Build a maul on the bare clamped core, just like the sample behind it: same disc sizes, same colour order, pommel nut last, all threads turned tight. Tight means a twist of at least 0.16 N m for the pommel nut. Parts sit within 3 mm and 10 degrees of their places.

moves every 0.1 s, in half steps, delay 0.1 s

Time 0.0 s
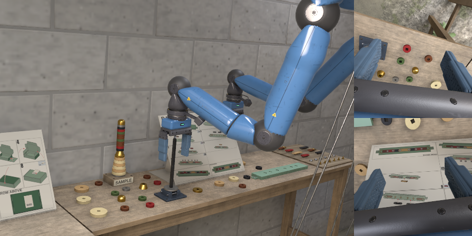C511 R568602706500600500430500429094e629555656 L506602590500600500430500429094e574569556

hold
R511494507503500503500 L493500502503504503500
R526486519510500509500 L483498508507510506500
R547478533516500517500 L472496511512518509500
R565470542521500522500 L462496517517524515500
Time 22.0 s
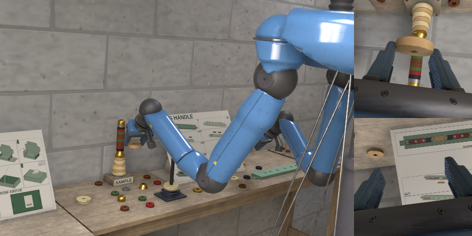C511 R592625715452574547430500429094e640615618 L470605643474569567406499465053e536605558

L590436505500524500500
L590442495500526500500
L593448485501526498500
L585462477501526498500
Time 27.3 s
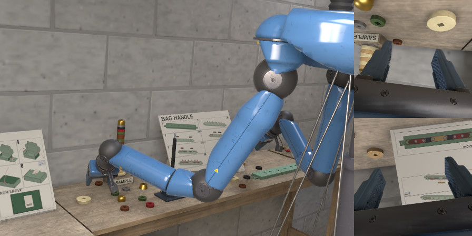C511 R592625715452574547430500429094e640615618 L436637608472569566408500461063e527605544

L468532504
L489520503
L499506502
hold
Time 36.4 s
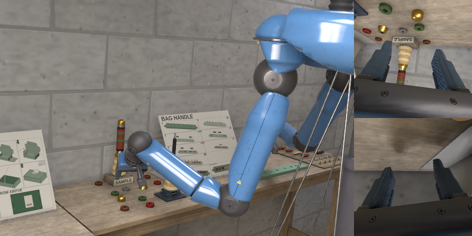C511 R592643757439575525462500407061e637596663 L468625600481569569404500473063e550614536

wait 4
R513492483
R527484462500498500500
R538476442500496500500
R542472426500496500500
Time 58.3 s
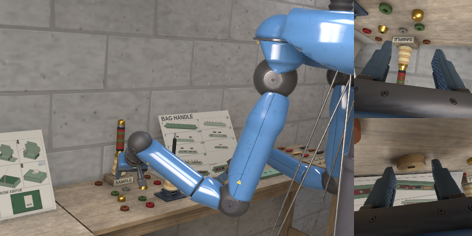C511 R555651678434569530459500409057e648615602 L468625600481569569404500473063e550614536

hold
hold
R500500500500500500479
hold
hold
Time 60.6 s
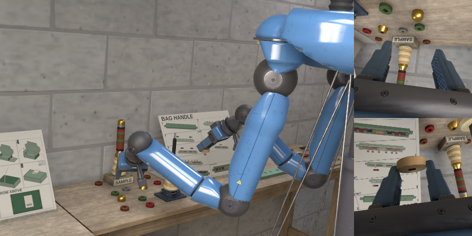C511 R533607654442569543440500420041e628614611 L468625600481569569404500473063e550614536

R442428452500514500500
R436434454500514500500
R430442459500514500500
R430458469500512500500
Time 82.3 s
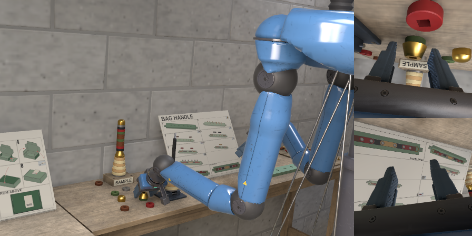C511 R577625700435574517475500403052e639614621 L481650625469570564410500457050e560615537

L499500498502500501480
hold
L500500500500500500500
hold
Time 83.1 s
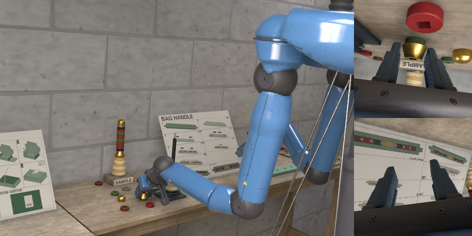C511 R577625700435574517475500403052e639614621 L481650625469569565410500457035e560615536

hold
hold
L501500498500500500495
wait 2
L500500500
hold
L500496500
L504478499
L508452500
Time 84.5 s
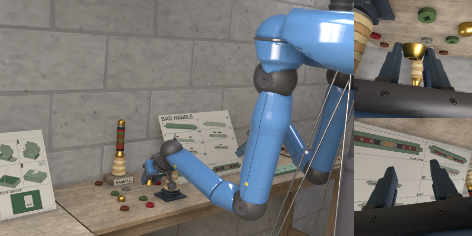C511 R577625700435574517475500403052e639614621 L486634624467570564411500455035e562615536

L542412497500496500500
L542412497500494500500
L542412499500494500500
L541412501500496500500
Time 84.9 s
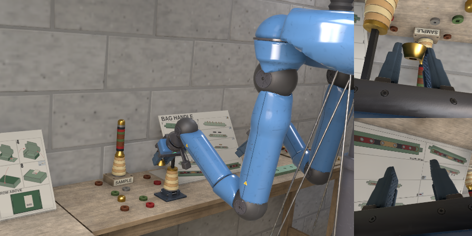C511 R577625700435574517475500403052e639614621 L496612624464570562413499451035e562615537

L540410504500496500500
L539410508500496500500
L533412523500494500500
L525418538501494498500
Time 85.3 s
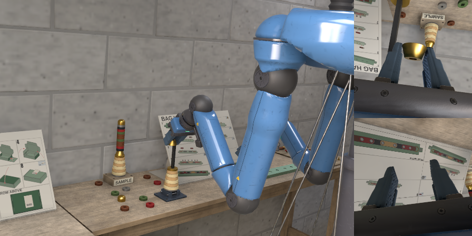C511 R577625700435574517475500403052e639614621 L505593626462570561415499447035e556613548

L514438549501494498500
L504462555
L498488545502498501500
L495504528
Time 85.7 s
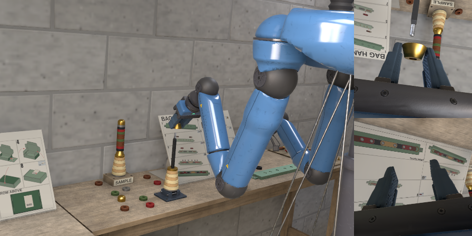C511 R577625700435574517475500403052e639614621 L506584636460570560417500445035e552609560

L495506511
hold
hold
hold
L501508502
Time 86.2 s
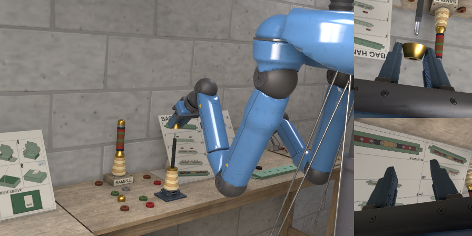C511 R577625700435574517475500403052e639614621 L505585638460569560417500445035e551609561

L499518502
L500520500
L501516498
L501518498
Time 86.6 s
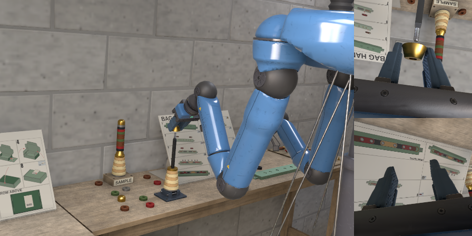C511 R577625700435574517475500403052e639614621 L505588638460569560417500445035e553610559

L500522500
L500528500
L500534500
L501546498
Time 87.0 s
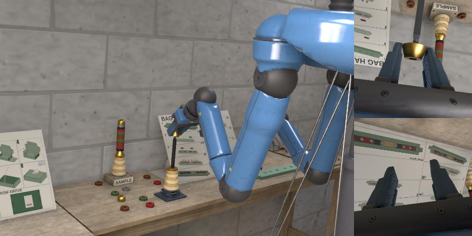C511 R577625700435574517475500403052e639614621 L505594638460569560417500445035e555611555

L501556498
L500568500
L500576500
L501580498
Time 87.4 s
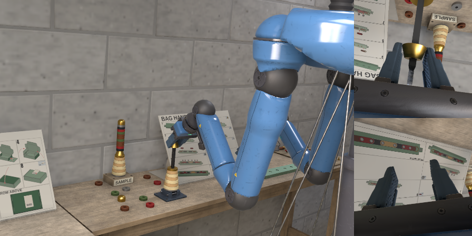C511 R577625700435574517475500403052e639614621 L505608638460569560417500444035e560614545

L502576499
L502554499
L500530500500500500514
L500512500
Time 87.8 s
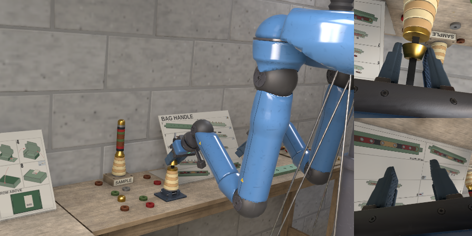C511 R577625700435574517475500403052e639614621 L505622638460569560417500444035e563615539

hold
hold
hold
hold
R512514503500504500493 L507488481
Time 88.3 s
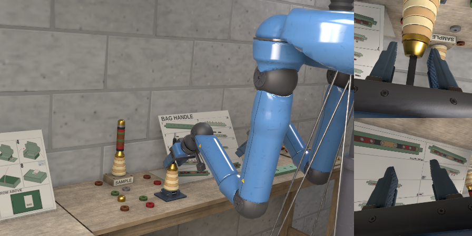C511 R577625700435574517475500403052e639614621 L505623638460569560417500444049e563615539

R525530509500508500500 L511476459499504502500
R536544512500512500500 L494472438503508503500
R545550516500516500500 L469472428505512503500
R554548514501518498500 L446474430505516503500
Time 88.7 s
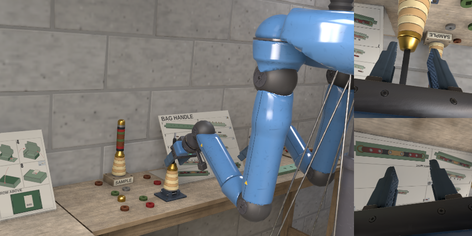C511 R582631702436574520470500405045e640615618 L506619630461568562415500447049e566616534

R554540514501518498500 L431478438504516501500
R532536513 L424480445504516501500
R506532508500504500500 L421482448503516503500
R497520503 L421484448503516503500
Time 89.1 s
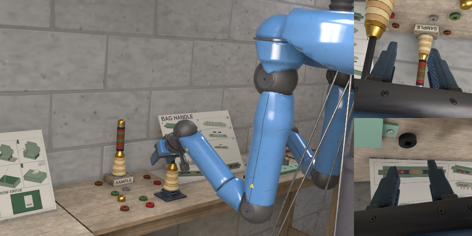C511 R592640705439574527459500409045e642615613 L492614616468565569409500458049e565616533

L423484448504514501500
L429484454504512501500
L441488464503512503500
L458490472501508502500
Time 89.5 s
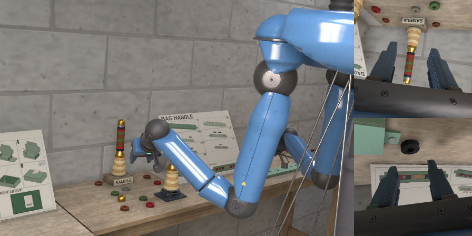C511 R592643706439574528459500409045e642616613 L475611605476563574405500469049e554614536

L470492480500504500500
L484496490500502500500
hold
hold
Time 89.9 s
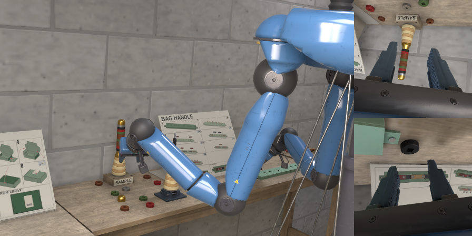C511 R592643705439574528459500409045e642616612 L468609600479562576404500473049e547613536

L500500500500500500500
R500502500
R495518503
R488532505
R488534507
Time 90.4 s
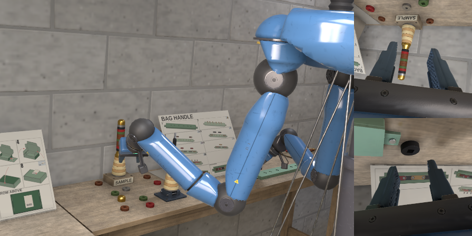C511 R591645706439575527459500409045e642616613 L468609600479562576404500473049e547613536

R490530506
R495520503
R498512501
hold
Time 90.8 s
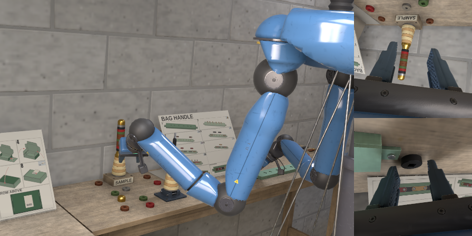C511 R589651707439574527459500409045e642615613 L468609600479562576404500473049e547613536

hold
R500500500500500500480
hold
hold
hold
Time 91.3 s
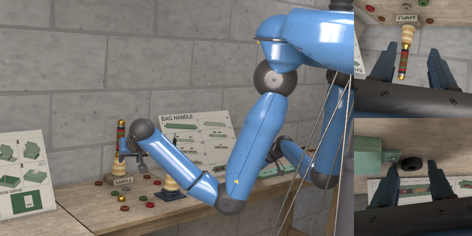C511 R589652707439574528459500409045e642615613 L468609600479562576404500473049e547613536

hold
hold
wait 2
R492478492
R480456482
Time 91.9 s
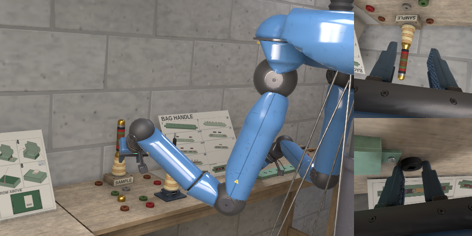C511 R589652707439574528459500409030e642615613 L468609600479562576404500473049e547613536

R463442467
R448438455
R437438448500498500500
R434442445
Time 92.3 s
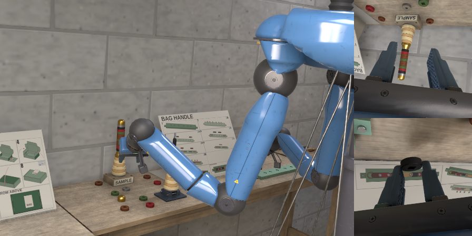C511 R581641700440575528458500409030e642616611 L468609600479562576404500473049e547613536

R434446443499498502500
R434446443
R432446445
R432446445500498500500
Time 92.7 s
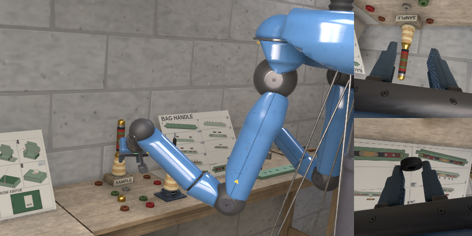C511 R567628688439575527459500409030e642616610 L468609600479562576404500473049e547613536

R432448443
R432446445
R432446445499498502500
R432448443
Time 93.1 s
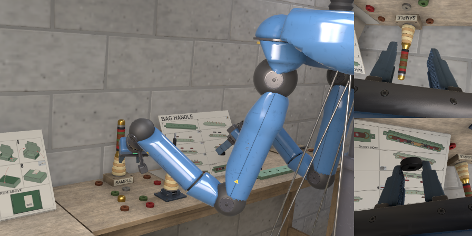C511 R552617675439575527460501409030e637615613 L468609600479562576404500473049e547613536

R432448443498498499500
R432450443498498499500
R432450443
R430450442500498500500
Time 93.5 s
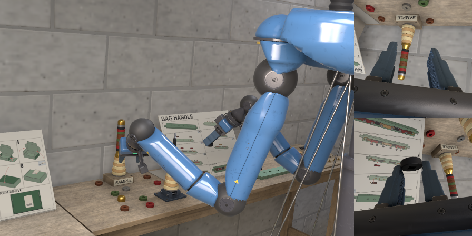C511 R537605662439575526461500408030e626613617 L468609600479562576404500473049e547613536

R430450444
R430452444500498500500
R430452444
R432454445500498500500
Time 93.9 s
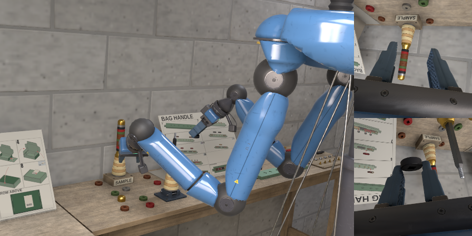C511 R522594650439575526462500408030e610609618 L468609600479562576404500473049e547613536

R437462450
R444474460
R457488476499498502500
R472500488
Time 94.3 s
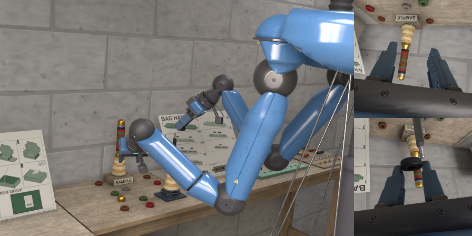C511 R506586638439575525462500407030e595601615 L468609600479562576404500473049e547613536

R487504494
hold
hold
hold
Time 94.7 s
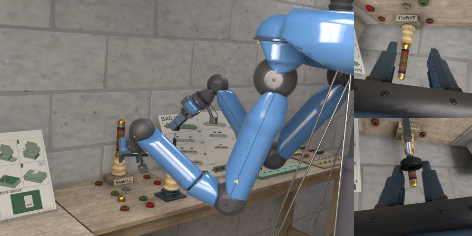C511 R504587637438575525463500407030e594601615 L468609600479562576404500473049e547613536

R500508500
R501516502
R501522502
R500522500
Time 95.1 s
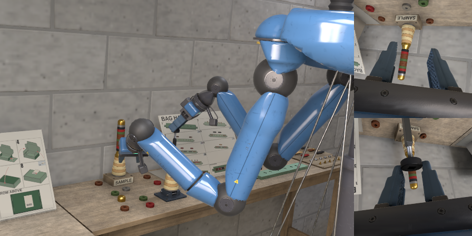C511 R504589637438575525463500407030e595602614 L468609600479562576404500473049e547613536

R501526498
R501534498
R500542500
R500550500
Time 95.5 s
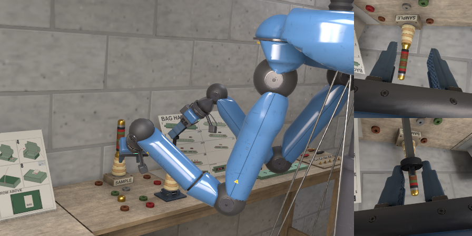C511 R504596637438575525463500407030e599604614 L468609600479562576404500473049e547613536

R500560500
R500566500
R500568500
R502564501
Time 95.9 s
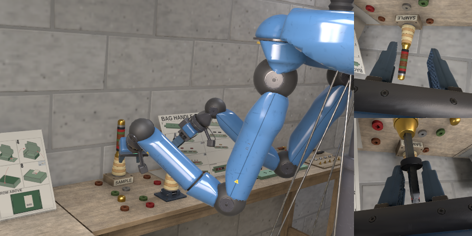C511 R504609637438575525463500407030e606607613 L468609600479562576404500473049e547613536

R502548501
R500528500500500500513
R500512500
hold
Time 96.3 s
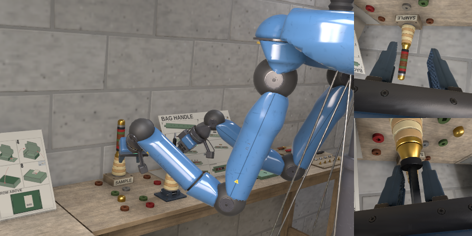C511 R504619637438575525463500407030e611610612 L468609600479562576404500473049e547613536

hold
hold
hold
hold
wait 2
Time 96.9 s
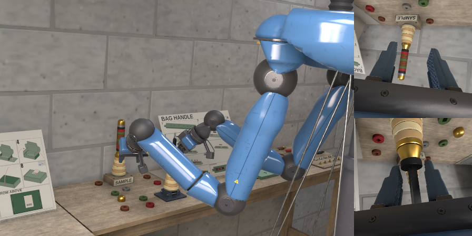C511 R504619637438575525463500407043e611610612 L468609600479562576404500473049e547613536

hold
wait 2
R518490488
R534482472499498502500
R535492445501492502500
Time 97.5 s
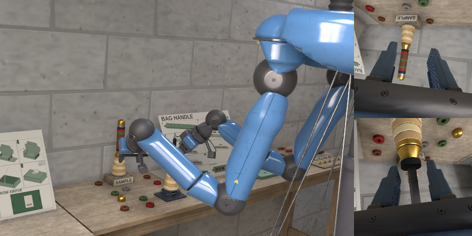C511 R506617636438575524463500407043e612610612 L468609600479562576404500473049e547613536

R521508421503488505503
R493528417501482504500
R464544426501478504500
R443556443501478504500
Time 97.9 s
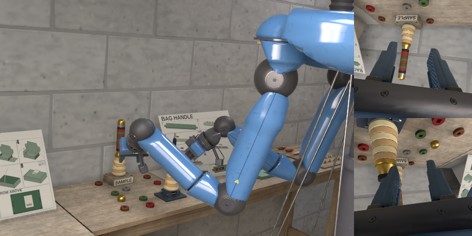C511 R508621620433572518474500404046e619612608 L469609600479562576404500473049e547613536

R433560457501478504500
R432564468501480504500
R438566475501484504500
R457558484499490504500
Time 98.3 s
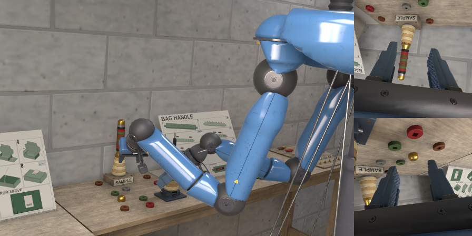C511 R494635610429570508488500401046e615611607 L468609600479562576404500473049e547613536

R476542496499494502500
R489524501
hold
hold
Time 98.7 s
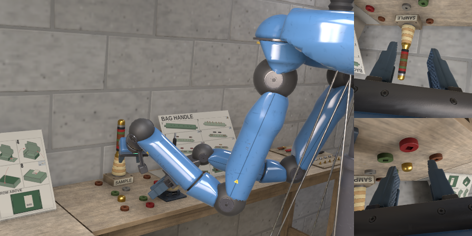C511 R489643609428569506492500400046e611610607 L468609600479562576404500473049e547613536

hold
R496518501
R489534503
R487536503
R489530501
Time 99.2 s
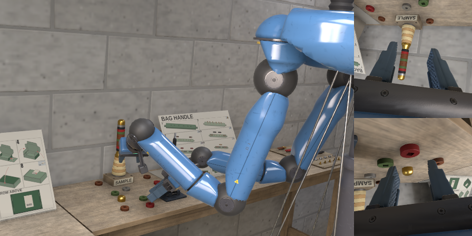C511 R488646609428569506492500400046e610609607 L468609600479562576404500473049e547613536

R494522500
R498512501
hold
R500500500
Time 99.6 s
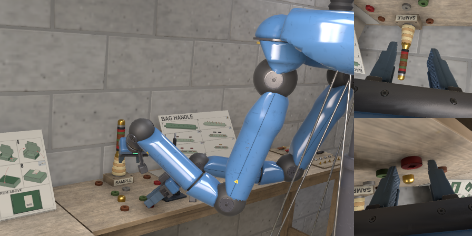C511 R486652610428569506492500400046e608609607 L468609600479562576404500473049e547613536

R500498500500500500480
hold
hold
R501500498
hold
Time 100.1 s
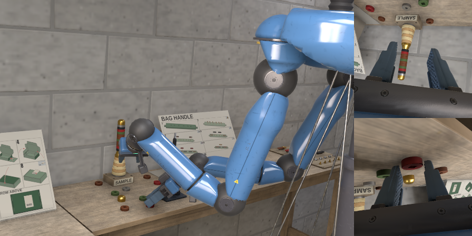C511 R486651610428569506492500400030e608609607 L468609600479562576404500473049e547613536

R500500500
hold
R500500500500500500495
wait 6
R502478501
R503452503500502500500
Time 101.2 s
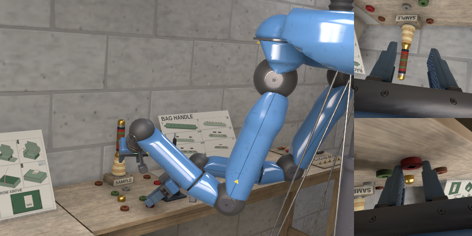C511 R486651609428569506492500400030e608609607 L468609600479562576404500473049e547613536

R508428508500504500500
R511412511500506500500
R515406514500506500500
R516406517500506500500
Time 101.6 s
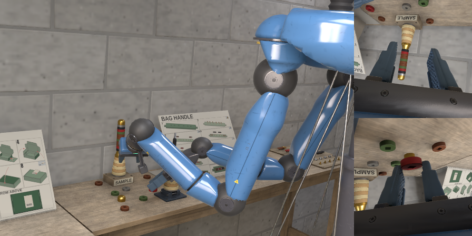C511 R488634611428569508489500401030e609609607 L468609600479562576404500473049e547613536

R517406521500508500500
R517406523500508500500
R516406525500506500500
R515408529500506500500
